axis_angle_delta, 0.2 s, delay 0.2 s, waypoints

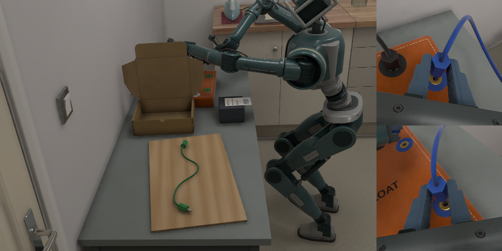R 600 -1 905, 82 -13 -56, -16 -99 -1, 22. L 765 47 908, 75 -31 -59, -39 -92 0, 22. Base. Camera -138 1991 1730, 34 -81 -49, -93 -35 -7

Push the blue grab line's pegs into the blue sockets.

right position: -0.3 0.1 -1.6; rotation: 0.21 0.95 0.25 0.5; gripper: 0.0
left position: -0.3 -0.3 -1.6; rotation: 0.50 0.77 -0.40 0.2; gripper: 0.0
base: 0.0 0.0 0.0
